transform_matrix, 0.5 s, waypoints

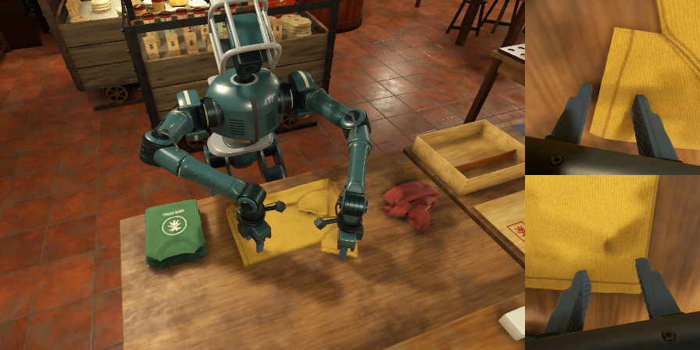R 525 -129 854, -4 0 -100, 95 30 -3, 45. L 613 130 814, 0 0 -100, -87 50 0, 40. Base. Camera 1102 -277 1691, -70 22 -68, 32 95 -2
right matrix: -0.298 0.954 -0.037 0.525 0.954 0.299 0.003 -0.129 0.014 -0.034 -0.999 0.854; gripper: 0.045
left matrix: -0.496 -0.868 0.004 0.613 -0.868 0.496 0.001 0.130 -0.002 -0.003 -1.000 0.814; gripper: 0.040
base: 0.000 0.000 0.000

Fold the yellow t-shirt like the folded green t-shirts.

right matrix: 0.010 0.999 -0.041 0.546 1.000 -0.010 0.006 -0.157 0.006 -0.041 -0.999 0.849; gripper: 0.042
left matrix: -0.490 -0.872 0.006 0.612 -0.872 0.490 -0.002 0.130 -0.001 -0.006 -1.000 0.811
